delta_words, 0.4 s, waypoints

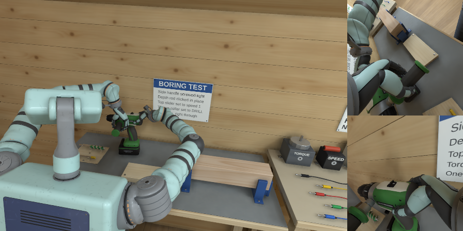R -180 559 1083, -83 55 0, 0 0 100, 53, tips 13 8 104, 19 73 105, 3 73 106. L -254 554 976, -35 94 4, -94 -35 1, 29, tips 13 -19 104, 18 -62 105, 4 -61 105. Base. Camera 776, 2 43 90, 100 -5 0

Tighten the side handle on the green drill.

R right 1 down 1 away 1 tipaway 0 close 15t500536491i499477497m500488498 L down 1 away 1 tipleft 3 close 20t506455475i499533486m500519493 B500500500
